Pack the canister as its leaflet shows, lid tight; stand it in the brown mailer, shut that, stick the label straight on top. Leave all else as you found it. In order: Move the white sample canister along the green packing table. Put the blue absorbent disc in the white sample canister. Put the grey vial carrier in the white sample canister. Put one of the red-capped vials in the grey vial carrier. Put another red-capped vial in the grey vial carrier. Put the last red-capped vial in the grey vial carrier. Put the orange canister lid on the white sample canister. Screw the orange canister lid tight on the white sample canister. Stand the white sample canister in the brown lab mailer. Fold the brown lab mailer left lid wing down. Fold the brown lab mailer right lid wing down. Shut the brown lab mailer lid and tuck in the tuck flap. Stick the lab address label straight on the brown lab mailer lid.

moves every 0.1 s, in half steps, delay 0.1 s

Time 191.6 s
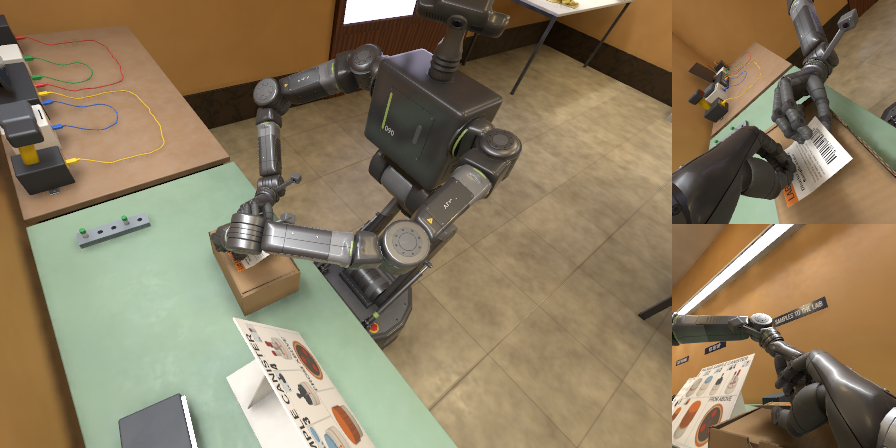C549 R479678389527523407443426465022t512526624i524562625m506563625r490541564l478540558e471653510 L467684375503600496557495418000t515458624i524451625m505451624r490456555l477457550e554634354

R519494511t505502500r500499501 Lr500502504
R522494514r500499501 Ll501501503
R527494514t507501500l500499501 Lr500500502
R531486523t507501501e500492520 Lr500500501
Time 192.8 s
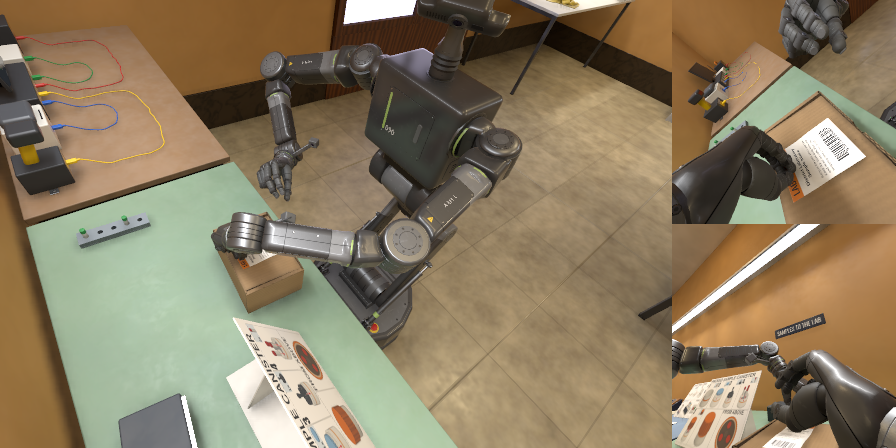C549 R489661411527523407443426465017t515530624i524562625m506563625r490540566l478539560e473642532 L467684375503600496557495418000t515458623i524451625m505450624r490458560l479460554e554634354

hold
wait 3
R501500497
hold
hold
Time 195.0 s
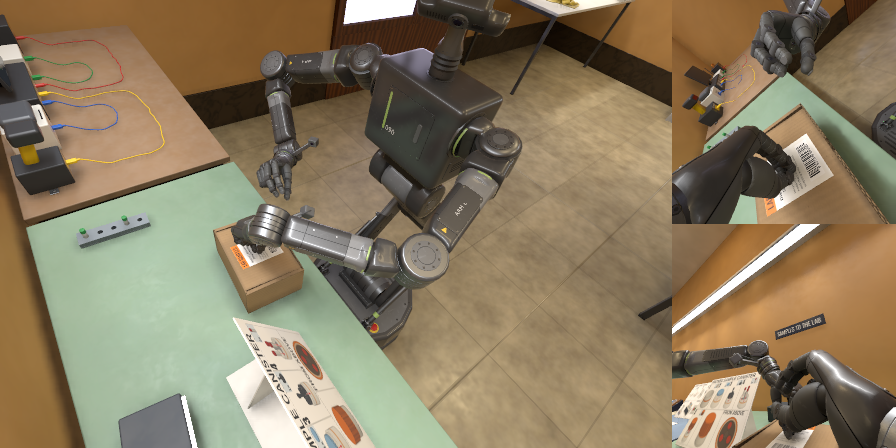C549 R489661411527523407443426465017t515531625i524562625m506563625r490540566l478539560e473642533 L477684382503600496557495418000t515459624i524451625m506451625r490458560l479460554e563635347

L528484518t502479491i497510496m499509495r500500498l500499499
L542490529l500499498
L539506526i497509496r500499497l500499498
L523514511l500499498
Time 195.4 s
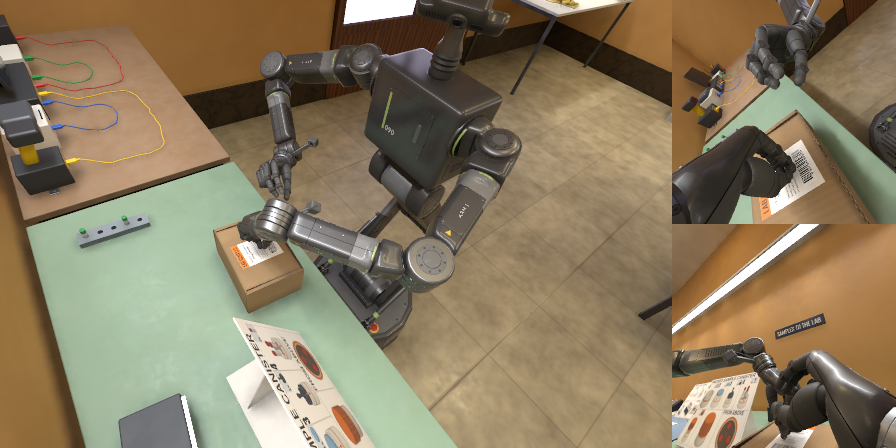C549 R489661411527523407443426465017t515531625i524562625m506563625r490540566l478539560e473642533 L482682385503600496557495418000t515455623i524450625m506451624r490459559l478459554e566635344

L508514503r500499498l500499498
L503508501t501490496i498506497m500505497r500499497l500499498
L502504499t500499499i500501499m499500500l500499498
Lt500500499m499499500r499499500l501500500
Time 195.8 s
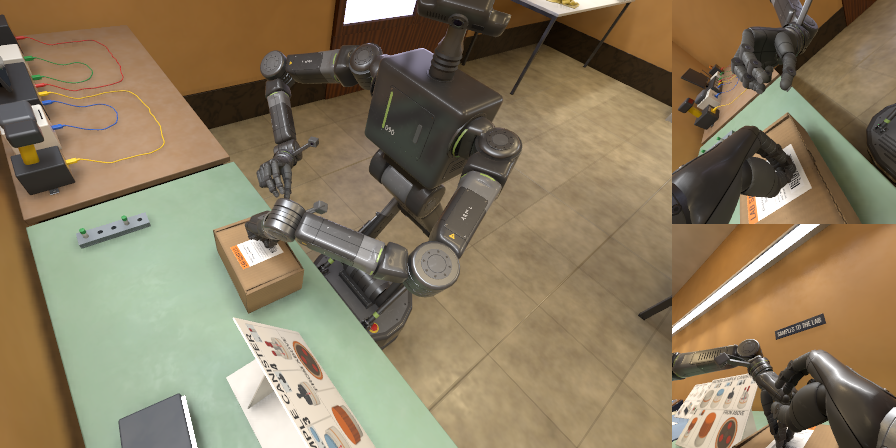C549 R489661411527523407443426465017t515531625i524562625m506563625r490540566l478539560e473641533 L484685386503600496557495418000t515456623i523451625m506451625r490458556l478458551e568637344

Lt500499499i501500500r500500502l501501502
Lr500501504l501502503
Ll500502503
R502498499 Lr500501502l500501502
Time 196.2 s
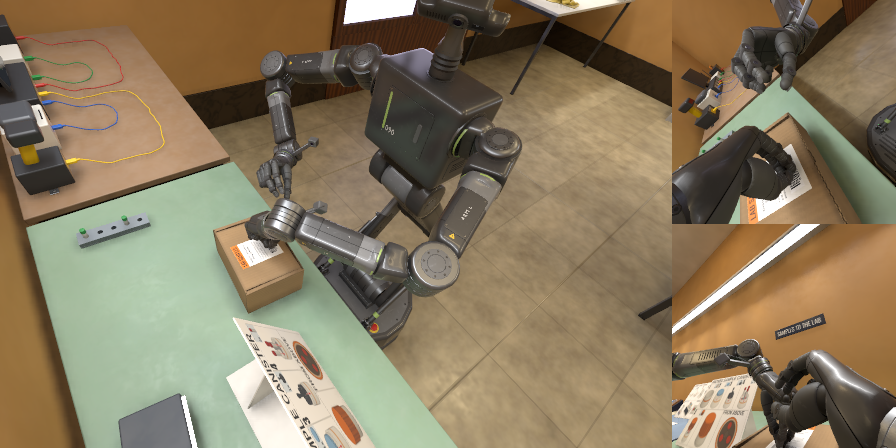C549 R489661411527523407443426465017t515531625i524562625m506563625r490540566l478539560e473642533 L484685386503600496557495418000t515458623i524451625m505450624r490458557l479459552e568637344

Lr500500501
Rt500494500i500506500m500506500 L504486498t500502500i501497501m500497501r500500501l501500501
Rt500489500i500512500m500511500 L507458497t500514502i502485503m500485503r500501503l501501502
Rt500484500i500516500m500516500 L521430488t499527501i501473502m501477502r500502504l500501504
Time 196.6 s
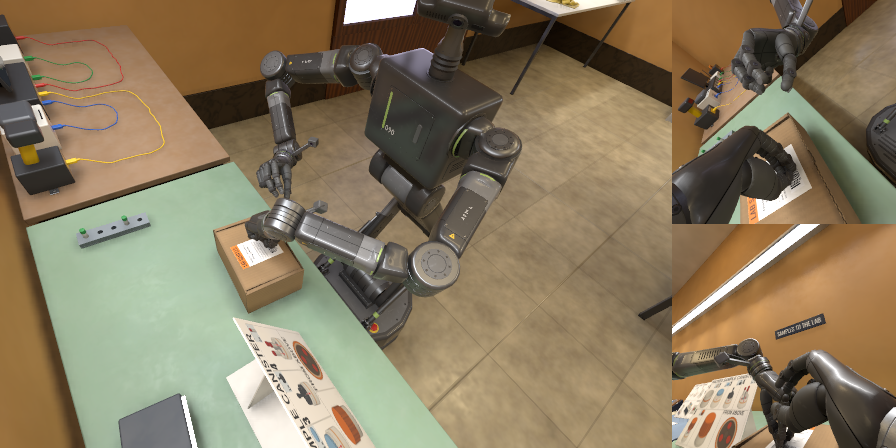C549 R489662411527523407443426465023t515528625i524565625m506566625r490540566l478539560e473642533 L484683386503600496557495418000t515458623i525448625m505449625r490458560l479460554e568637344

Rt500486500i500514500m500514500 L548418475t500529500i500473500m500476500r500502504l500501504e538458464
L572420464i499482499m501481499r500501503l500500504
L582424457i498491498m500488499l500500502
L577430457t500503500r500499502
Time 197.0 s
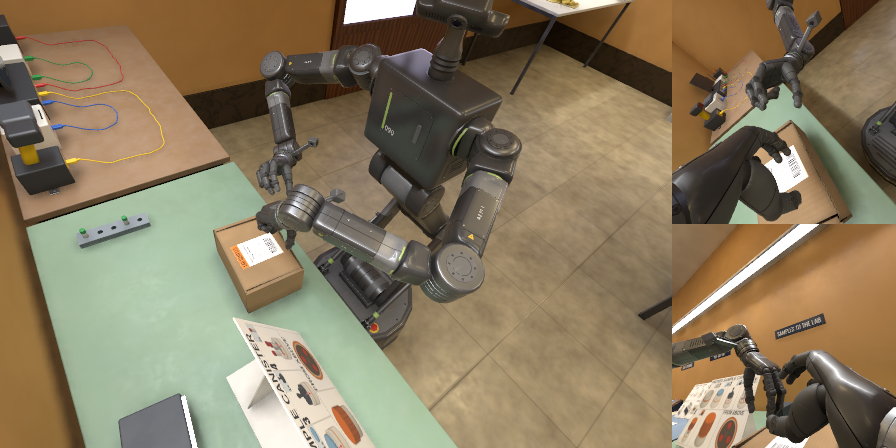C549 R489661411527523407443426465053t515513625i524581625m506581625r490540566l478539560e473642533 L494668381503600495557495418052t515488624i525420626m506422626r490461565l479461559e574630338

L569440463t500500501m500498499
L548458475
L524480489
L507494497
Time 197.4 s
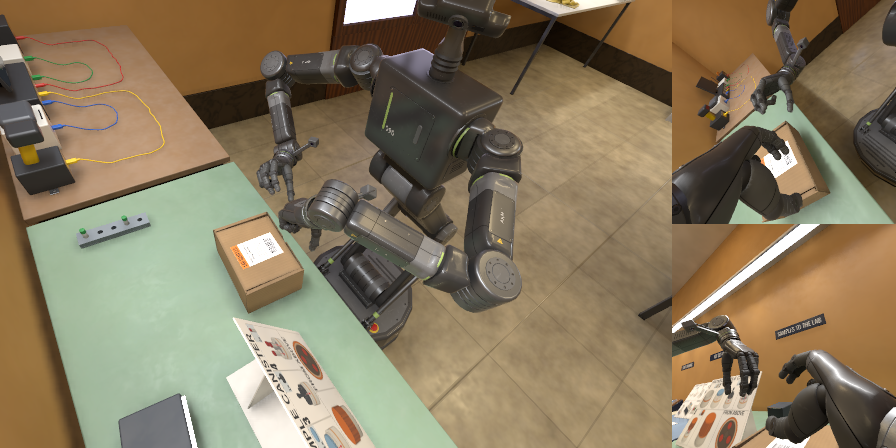C549 R489661411527523407443426465055t515512625i524581625m506582625r490540566l478539560e473642533 L506658375502600496557495418056t515489624i524418625m506418625r490460566l478461560e587625332

hold
hold
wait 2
R503498501
R504498503
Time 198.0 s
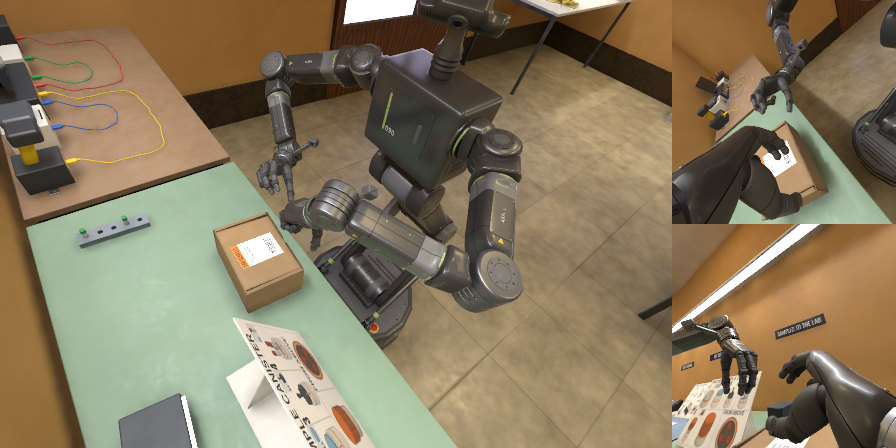C549 R489661411527523407443426465055t515512625i524581625m506582625r490540566l478539560e473642533 L506658374503600496557495418056t515488625i524418625m506418625r490460566l478461560e587625332

hold
hold
hold
hold
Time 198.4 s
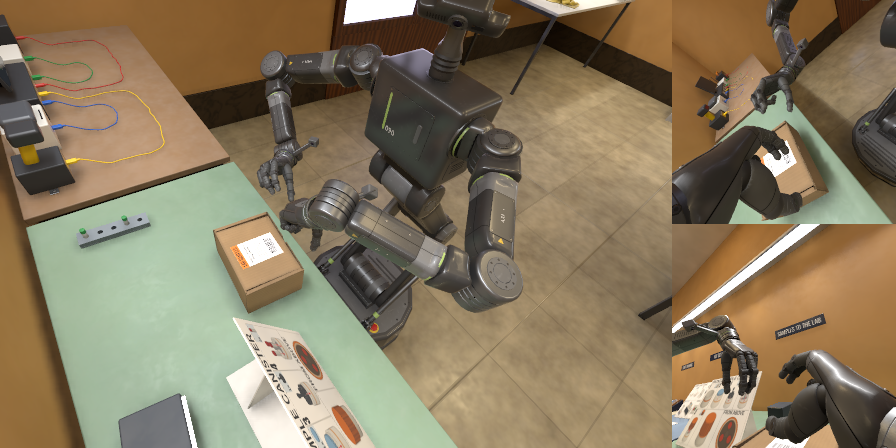C549 R489661411527523407443426465055t515512625i524581625m506582625r490540566l478539560e473642533 L506658374503600496557495418056t515488625i524418625m506418625r490460566l478461560e587625332

hold
hold
hold
hold
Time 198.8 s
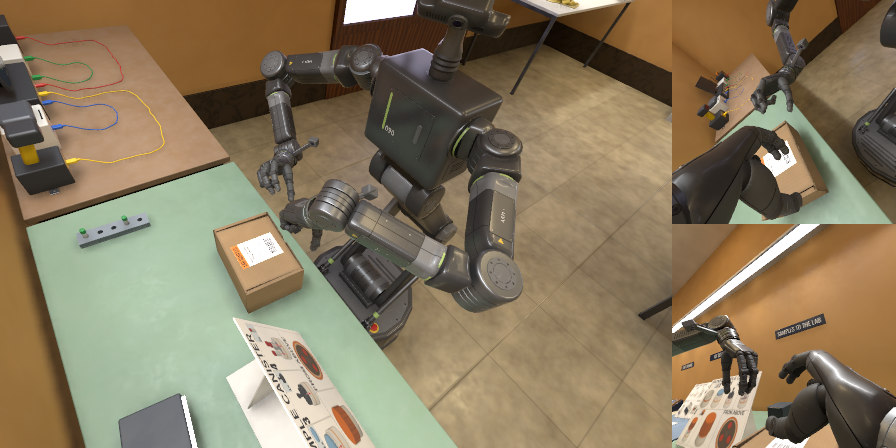C549 R489661411527523407443426465055t515512625i524581625m506582625r490540566l478539560e473642533 L506658374503600496557495418056t515488625i524418625m506418625r490460566l478461560e587625332

hold
hold
hold
hold
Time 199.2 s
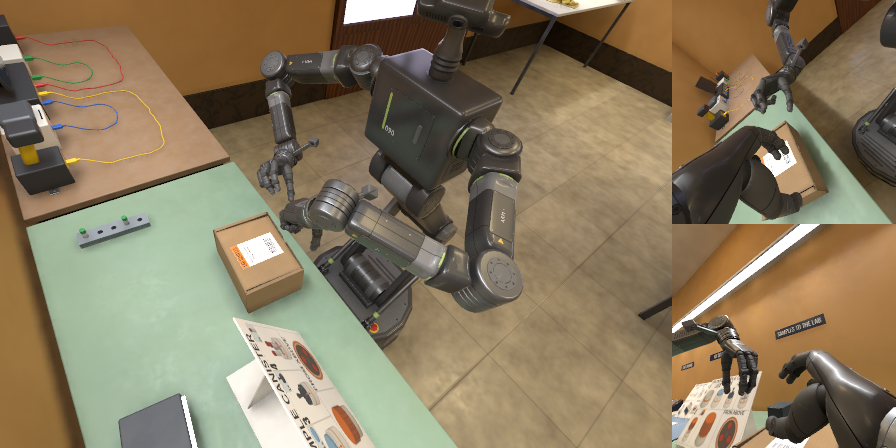C549 R489661411527523407443426465055t515512625i524581625m506582625r490540566l478539560e473642533 L506658374503600496557495418056t515488625i524418625m506418625r490460566l478461560e587625332

done
